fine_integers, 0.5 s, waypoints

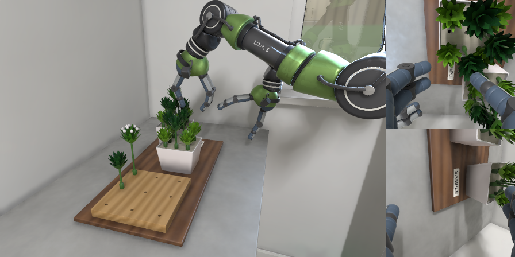R 435 -257 944, 70 -7 -72, 71 -7 70, 126, tips 0 -75 146, 12 74 147, -12 74 147. L 577 -171 1027, -1 -14 -99, 97 -26 3, 49, tips 0 34 147, 12 -32 146, -12 -32 146. Base. Camera 539 500 1216, 5 -93 -37, -100 -6 0
43502,-25678,94448,18428,16670,6815,12610,0,-7486,14559,1151,7366,14673,-1152,7366,14673,57715,-17077,102674,24031,18454,-1364,4866,0,3352,14727,1152,-3210,14635,-1151,-3239,14644,0,0,0

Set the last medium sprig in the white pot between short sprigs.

43586,-25684,94467,18442,16680,6809,12610,0,-7483,14560,1151,7361,14675,-1152,7360,14675,71129,-3404,102432,22148,20857,-1546,4865,0,3399,14638,1152,-3220,14628,-1152,-3317,14684,6,0,1
